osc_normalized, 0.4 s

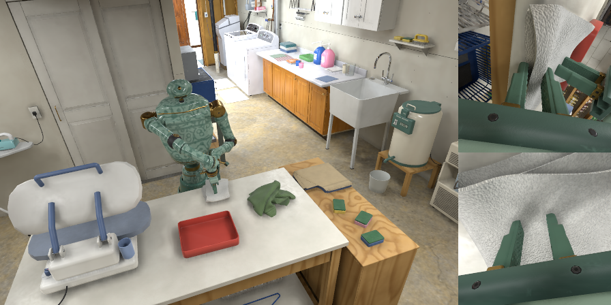R 552 85 31, 0 2 -100, -100 0 0, 30. L 439 122 15, 87 -15 -48, 48 1 88, 18. Base. Camera 2007 -99 1162, -84 17 -51, 25 97 -8

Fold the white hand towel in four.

[0.000, 0.000, 0.000, 0.000, 0.000, 0.000, 0.45, -0.007, 0.001, 0.034, -0.002, 0.001, 0.006, 0.84, 0.000, 0.000, 0.000]
